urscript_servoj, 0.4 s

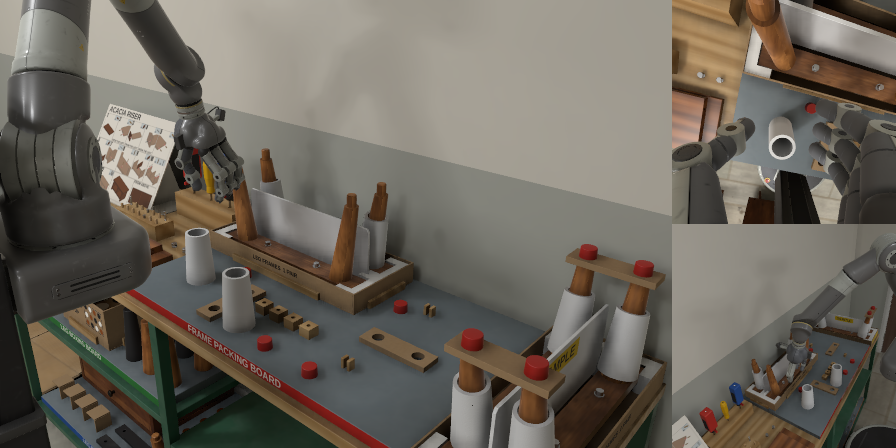R joints -56 29 -18 111 -5 36 99, 499 330 1020, 20 2 -98, 31 -95 5, 70, tips 0 -48 176, 30 45 178, 0 46 178, -30 45 178. Torso joints 857. Base. Camera -206 -923 1515, 60 70 -39, 75 -66 0
servoj([-0.9693, 0.5140, -0.3206, 1.9451, -0.0854, 0.6245, 1.7318])
rq_move(137)
set_thumb([0.000, -0.048, 0.176])
set_index([0.030, 0.045, 0.178])
set_middle([0.000, 0.046, 0.178])
set_ring([-0.030, 0.045, 0.178])
set_torso([0.857])
set_base([0.000, 0.000, 0.0000])

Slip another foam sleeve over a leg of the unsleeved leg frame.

servoj([-1.0670, 0.5300, -0.3623, 2.1142, 0.0188, 0.4704, 1.9795])
rq_move(136)
set_index([0.030, 0.046, 0.178])
set_middle([0.000, 0.047, 0.178])
set_base([0.000, 0.000, -0.0001])
